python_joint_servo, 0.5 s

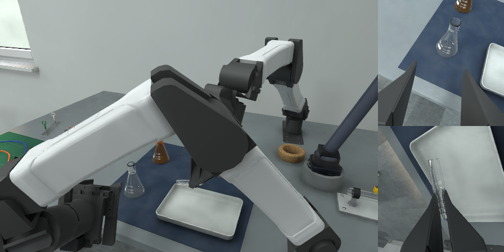R joints 69 49 48 58 88 -90, 305 219 83, 12 40 -91, -33 -84 -42, 9. L joints -25 41 78 81 35 65, 467 313 111, 18 -82 -54, -98 -19 -3, 60. Camera 177 657 441, 27 -86 -43, -95 -30 0
right.servo_j([1.196, 0.852, 0.845, 1.011, 1.540, -1.571])
right.gripper.move(0.009)
left.servo_j([-0.440, 0.718, 1.353, 1.406, 0.614, 1.128])
left.gripper.move(0.060)

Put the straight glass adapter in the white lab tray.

right.servo_j([1.234, 0.925, 0.887, 1.074, 1.678, -1.860])
right.gripper.move(0.005)
left.servo_j([-0.485, 0.718, 1.334, 1.479, 0.622, 1.080])
